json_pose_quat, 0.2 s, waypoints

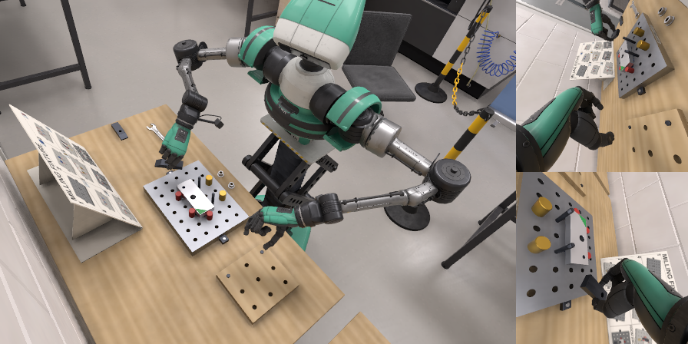R 482 -125 104, 34 -25 -91, 65 76 3, 14, tips 15 26 124, 16 63 125, 6 46 63, -10 43 56, -22 42 51. L 452 278 150, 57 2 -82, -35 91 -22, 32, tips 15 -14 124, 15 -79 125, 6 -44 74, -10 -40 66, -21 -39 60. Base. Camera 850 564 970, -51 -43 -75, -75 64 14
{"right": {"position": [0.482, -0.125, 0.104], "rotation": [0.206, 0.341, 0.915, -0.062], "gripper": 0.014, "thumb": [0.015, 0.026, 0.124], "index": [0.016, 0.063, 0.125], "middle": [0.006, 0.046, 0.063], "ring": [-0.010, 0.043, 0.056], "little": [-0.022, 0.042, 0.051]}, "left": {"position": [0.452, 0.278, 0.150], "rotation": [0.294, -0.206, 0.932, -0.054], "gripper": 0.032, "thumb": [0.015, -0.014, 0.124], "index": [0.015, -0.079, 0.125], "middle": [0.006, -0.044, 0.074], "ring": [-0.010, -0.040, 0.066], "little": [-0.021, -0.039, 0.060]}, "base": [0.000, 0.000, 0.000]}

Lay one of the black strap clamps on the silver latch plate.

{"right": {"position": [0.468, -0.085, 0.113], "rotation": [0.210, 0.268, 0.939, -0.045], "gripper": 0.000, "thumb": [0.016, 0.038, 0.121], "index": [0.017, 0.051, 0.121], "middle": [0.006, 0.045, 0.064], "ring": [-0.011, 0.044, 0.055], "little": [-0.021, 0.042, 0.051]}, "left": {"rotation": [0.294, -0.205, 0.932, -0.054], "thumb": [0.015, -0.015, 0.124]}}
